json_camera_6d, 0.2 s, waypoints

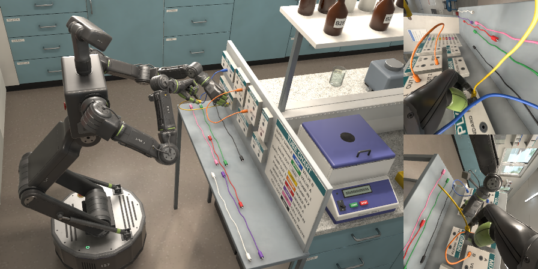R -20 -154 1933, 74 60 32, 18 -63 76, 1, tips 16 35 124, 16 59 125, 7 45 63, -10 43 56, -22 42 50. L 116 -153 2104, 69 38 61, -27 -66 71, 1, tips 16 -35 124, 16 -59 125, 7 -45 63, -10 -43 56, -22 -41 51. Base. Camera 1373, 7 -75 -66
{"right": {"position": [-0.020, -0.154, 1.933], "rotation": [-0.650, 0.501, 0.571, 0.181, -0.628, 0.757], "gripper": 0.001, "thumb": [0.016, 0.035, 0.124], "index": [0.016, 0.059, 0.125], "middle": [0.007, 0.045, 0.063], "ring": [-0.010, 0.043, 0.056], "little": [-0.022, 0.042, 0.050]}, "left": {"position": [0.116, -0.153, 2.104], "rotation": [-0.673, 0.651, 0.350, -0.266, -0.655, 0.707], "gripper": 0.001, "thumb": [0.016, -0.035, 0.124], "index": [0.016, -0.059, 0.125], "middle": [0.007, -0.045, 0.063], "ring": [-0.010, -0.043, 0.056], "little": [-0.022, -0.041, 0.051]}, "base": [0.000, 0.000, 0.000]}

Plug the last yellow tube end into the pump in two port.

{"right": {"position": [-0.020, -0.154, 1.933], "rotation": [-0.651, 0.501, 0.570, 0.181, -0.627, 0.757], "gripper": 0.000, "thumb": [0.017, 0.048, 0.120], "index": [0.017, 0.046, 0.120], "middle": [0.007, 0.045, 0.063], "ring": [-0.011, 0.043, 0.056], "little": [-0.021, 0.041, 0.051]}, "left": {"position": [0.119, -0.154, 2.106], "rotation": [-0.673, 0.652, 0.351, -0.267, -0.655, 0.706], "gripper": 0.000, "thumb": [0.016, -0.047, 0.120], "index": [0.017, -0.047, 0.121], "middle": [0.007, -0.045, 0.063], "ring": [-0.010, -0.043, 0.056], "little": [-0.021, -0.041, 0.051]}, "base": [0.000, 0.000, 0.000]}
